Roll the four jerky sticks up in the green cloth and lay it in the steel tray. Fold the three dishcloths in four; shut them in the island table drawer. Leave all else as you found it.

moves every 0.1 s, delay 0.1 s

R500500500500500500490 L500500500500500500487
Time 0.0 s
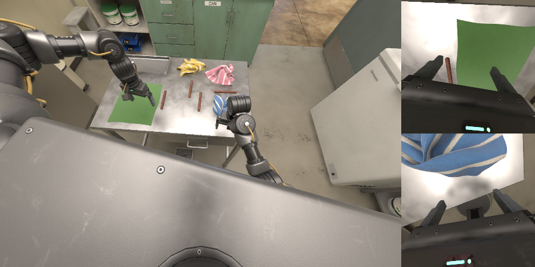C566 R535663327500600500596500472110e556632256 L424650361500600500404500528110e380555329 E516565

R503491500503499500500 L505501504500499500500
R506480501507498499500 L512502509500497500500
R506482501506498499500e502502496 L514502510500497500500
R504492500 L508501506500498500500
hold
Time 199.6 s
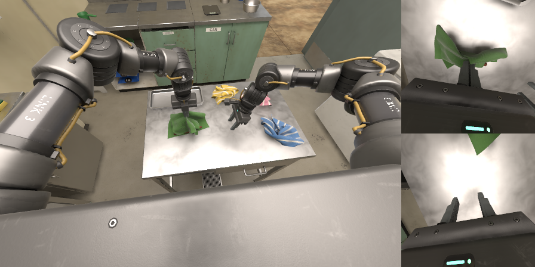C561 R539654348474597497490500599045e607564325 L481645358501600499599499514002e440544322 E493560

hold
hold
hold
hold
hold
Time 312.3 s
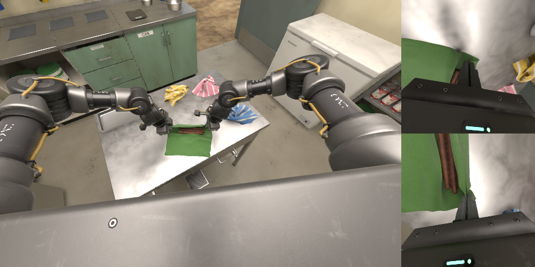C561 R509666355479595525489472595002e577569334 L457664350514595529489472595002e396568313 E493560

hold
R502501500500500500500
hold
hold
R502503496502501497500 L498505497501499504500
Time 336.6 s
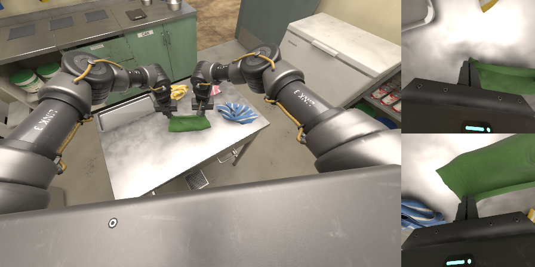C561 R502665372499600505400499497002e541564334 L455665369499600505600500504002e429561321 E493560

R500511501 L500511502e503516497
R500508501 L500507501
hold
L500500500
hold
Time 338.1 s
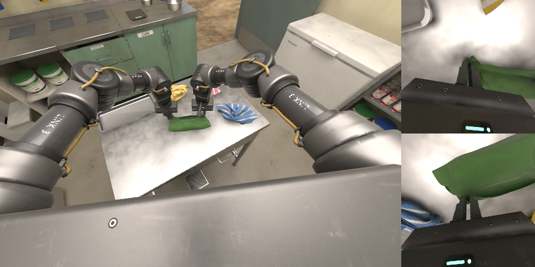C561 R502668373499600505400499497010e540565333 L455668370499600505600500505009e429565321 E493560

R500500500500500500510 L500500500500500500511
hold
hold
R500499500 L501499500
R500499500500500500510 L501499500500500500510
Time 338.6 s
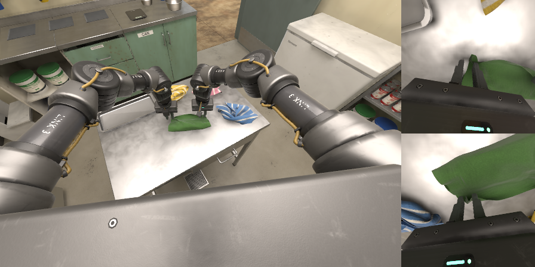C561 R502668373499600505400499497020e540565333 L455668370499600505600500505020e430565321 E493560

L500499500
R500499501 L499499500
R499497502501500500500 L499497502501500500500
R499494504503500500504 L499494504503500500504
R499491504504500500500 L499491504504500500500
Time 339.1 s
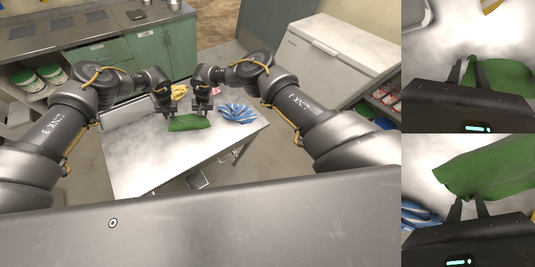C561 R501667374499600506400499497034e540564333 L455667371499600506600500505035e429564321 E493560

R500489504504500500509 L499489504504500500500
R499489502 L498489502503500500500
R497489500502499501509 L496489499502500500503
R494488497502499501500 L492488497502500501500
R493486494502499500508 L489487495
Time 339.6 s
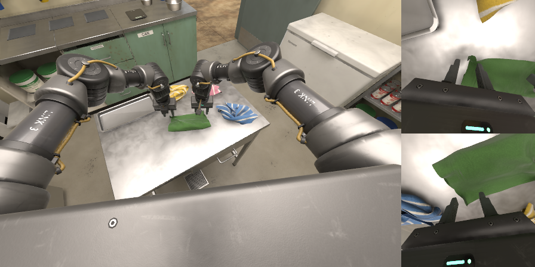C561 R500662375499599512400499496052e543560335 L453662371499599512600500505037e422559321 E493560

R491486491 L487485493501500500500
R491486490501499500500e499485501 L486485493501500500500
R493490493e498489501 L491491495501500500500
L497496498501500500503
L500500499500500500500
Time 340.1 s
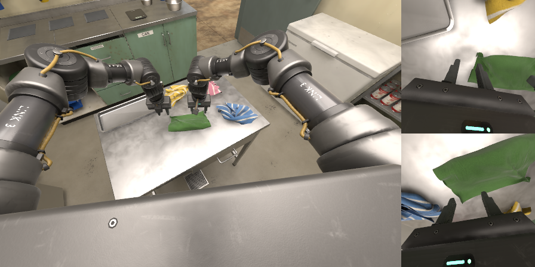C561 R497656371498599514400499495060e543555335 L448656369499599514600501505037e415554321 E493560

L501500500
hold
hold
hold
R510496495500503501500 L504499497500493499505
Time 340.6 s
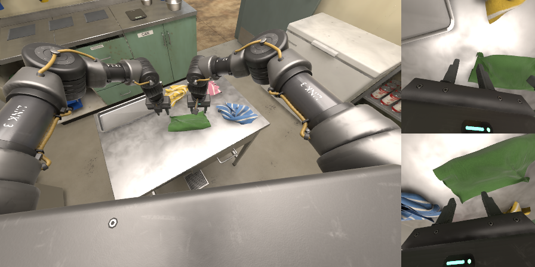C561 R497656371498599513400499495060e543555335 L448656369499599514600501505040e415554320 E493560

R521493491500507502497 L509498495499486498510
R527490489500508503500 L512498494499482498500
R527490487499508503500 L513498494499482499505
R525490487499508503500 L512498494499482498500
R523491488499508502500 L511499494499482498504
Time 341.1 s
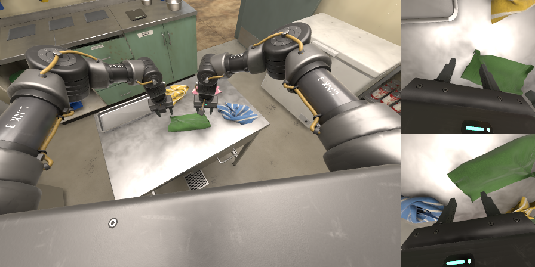C561 R507652366496599514400495506057e560551337 L452655366498599512595498530055e416556320 E493560

R522492488499508502500 L511499494499482498500
R522492488499508502497 L512499495499482498506
R523492488499508503500 L512499495499482498500
R522491488499508503500 L513499495499482498504
R520492489499508503500 L513500495499482498500
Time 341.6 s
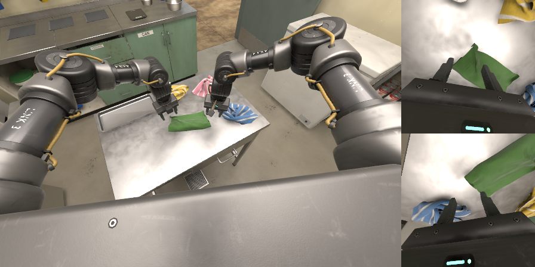C561 R519648360493599513403491520054e576549337 L458655364498600510581496559070e419559321 E493560

R519492489499508502500 L513500496499482498506
R518492488499508502500 L513500496499482498500
R518492489499508502496 L513500497499483498505
R518493488499508503500e523494494 L513500496499482498500e505504499
R517493488499508503500 L513500496499482498500e511502502
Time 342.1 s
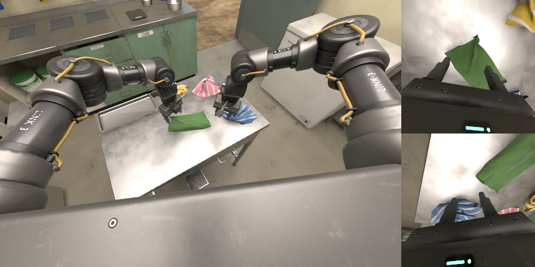C561 R528644355491599513407487534050e588546334 L465655362499600508559494581080e424562321 E493560

R516493488499507502500 L514500497499483499500e512503500
R516492488499507502496 L515500498498483499500e516504500
R517493486499507502500 L515503497498483499500
R517492486499507503500 L517504498498483499503
R516492486498507503500 L517506498498484500500
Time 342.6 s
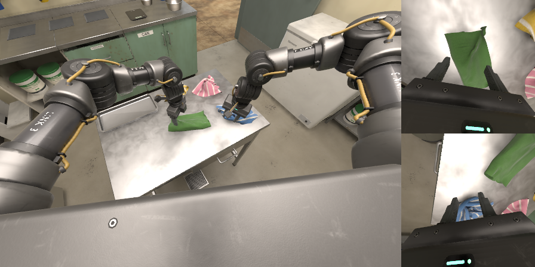C561 R537640348488598513413484546046e600544330 L472655360499600505531496595080e431564321 E493560

R515492487498507502496 L517506498498484500504
R513493488499507502500 L516507498499484499500
R511494489499507502500 L514508498499483499500
R507496492499508502500 L511509499498483499500
R505498495498507502500 L508509499498485499500
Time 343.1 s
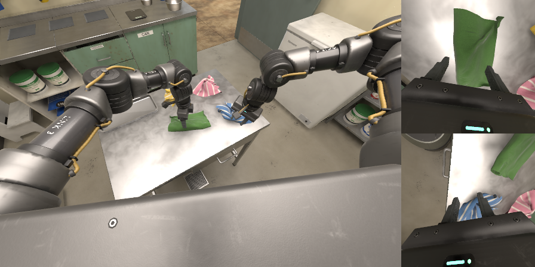C561 R543636342486598513420481557042e608543326 L480659359499600501502499600084e441569320 E493560

R502499497 L505513499499490499500
L503516499500496500500
R499500500500501500500 L502518500
R500500500 L501518499
L501514500
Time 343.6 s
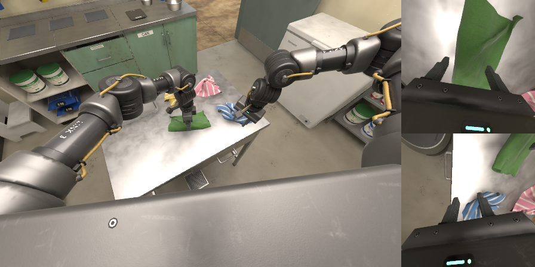C561 R544636341485598512424481562042e610543325 L482667359500600500490500600084e446574318 E493560

L500511500
L500508500
L500506500
L500503500
hold
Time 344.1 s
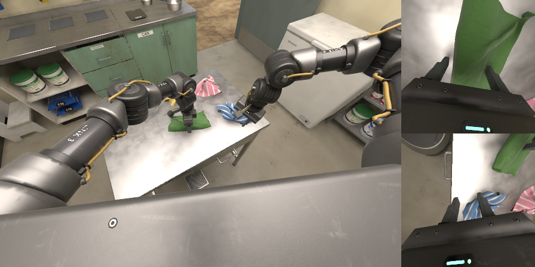C561 R544636341485598512424481562042e610543325 L483671359500600500490500600084e448576317 E493560

hold
L500500500500500500497
hold
hold
L500500499500500500497
hold
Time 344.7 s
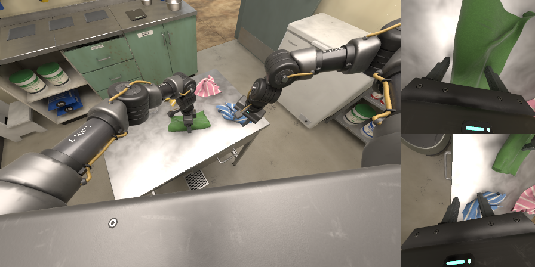C561 R544636341485598512424481562042e610543325 L483671359500600500490500600078e448577317 E493560

L500500500500500500497
hold
L500500500500500500497
hold
L499500500500500500497
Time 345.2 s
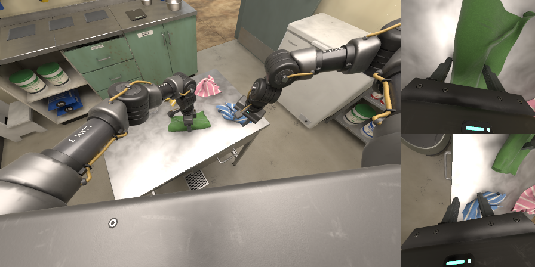C561 R544636341485598512424481562042e610543325 L483672359500600500490500600072e448577316 E493560

hold
L500500500500500500497
hold
L500500499500500500497
hold
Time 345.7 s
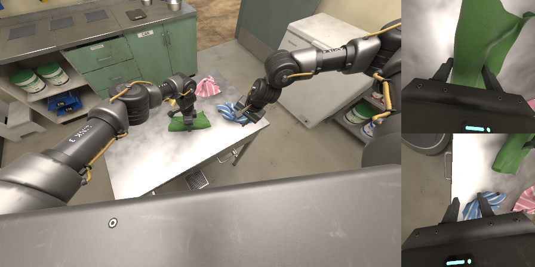C561 R544636341485598512424481562042e610543325 L483672359500600500490500600063e448577317 E493560

L500499500500500500497
hold
L500500500500500500497
hold
L500500500500500500497
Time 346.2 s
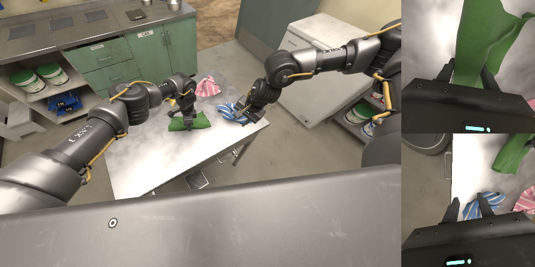C561 R544636341485598512424481562042e610543325 L483672359500600500490500600056e448577317 E493560

hold
L500500500500500500497
hold
L500500500500500500497
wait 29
L500500499 B501500500
L500500497 B502500500
L500500496 B504500500
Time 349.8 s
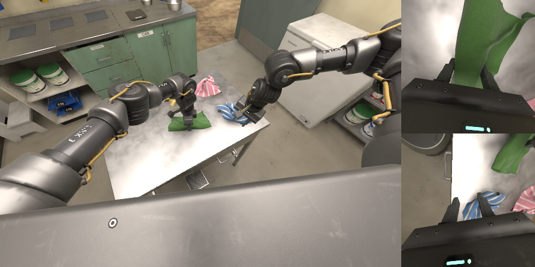C561 R544636341485598512424480562042e610543325 L483671359500600500490500600056e448577317 E493560

L500500494 B505500500
L500500493 B507500500
L501500492 B508500500
L501500491 B509500500
L501500489 B510500500
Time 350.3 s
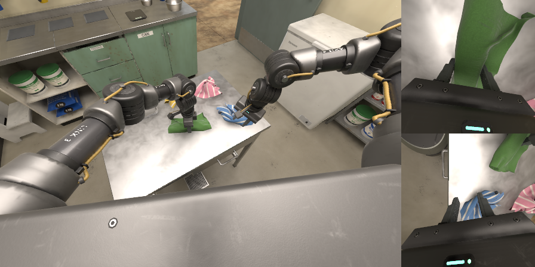C561 R544636341485598512424481562042e610543325 L483671355500600500490500600056e444577317 E493560

L501500488 B511500500
L501500487 B512500500
L502500486 B513500500
L502500485 B514500500
L502500484 B515500500
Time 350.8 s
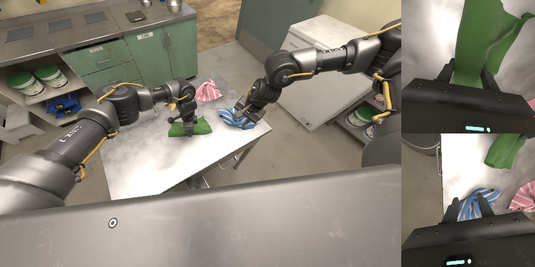C561 R544636341485598512424481562042e610543325 L484671348500600500490500600056e438579317 E493560

L501500484 B515500500
L501500483 B515500500
L502500482 B516500500
L503500482e493501499 B517500500
L502500483 B517500500
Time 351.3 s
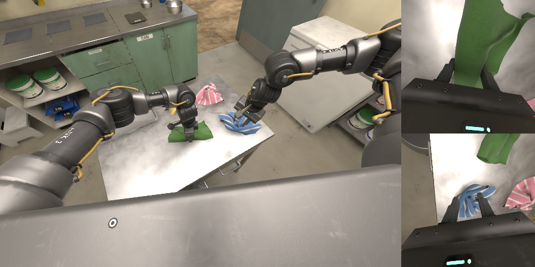C561 R544636341485598512424480562042e610543325 L485672340500600500490500600056e434580317 E493560

L502500483 B516500501
L502500482 B516500501
L502500482 B516500500
L502500482 B516500500
L502500483 B516500500
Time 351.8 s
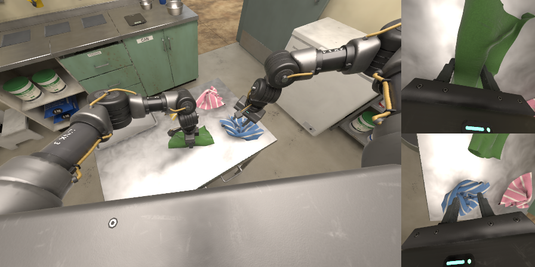C561 R544636341485598512424481562042e610543325 L486672331500600500490500600056e432582316 E493560

L502500484 B515500500
L502500485 B514500500
L502500485 B513500500
L501500486 B513500500
L501500487 B512500500
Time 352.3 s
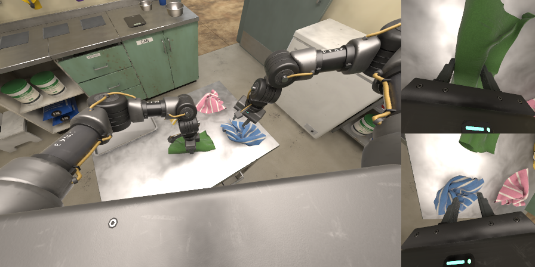C561 R544636341485598512424481562042e610543325 L487671323500600500490500600056e431584315 E493560

L501500489500500500500 B510500500
L501500490 B509500500
L501500491 B508500500
L501500492 B507500500
L501500494 B505500500
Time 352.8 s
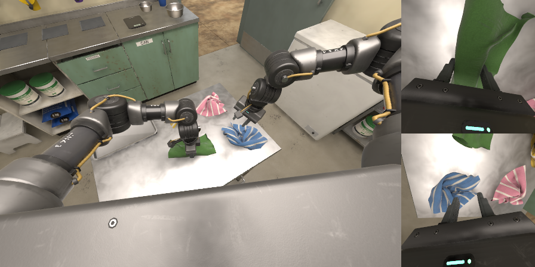C561 R544636341485598512424481562042e610543325 L487672318500600500490500600056e430586314 E493560

L501500495 B504500501
R499500499 L500500496 B504500502
R498500500500499500500 L499500498
hold
R501501502 L500501501
